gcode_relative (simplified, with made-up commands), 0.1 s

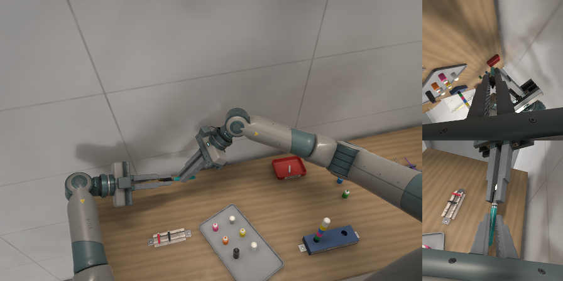R 658 121 129, 7 71 -70, 100 -10 0, 11. L 663 175 137, -8 -93 -36, 82 -27 50, 11. Base. Camera 108 246 928, 61 -26 -75, -43 -90 -4

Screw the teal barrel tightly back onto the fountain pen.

T1 G91 G1 X0.1 Y-0.2 Z-0.4 A0.0 B0.0 C0.0 S25.8
T2 G91 G1 X0.0 Y0.0 Z0.0 A0.0 B0.0 C0.0 S0.0
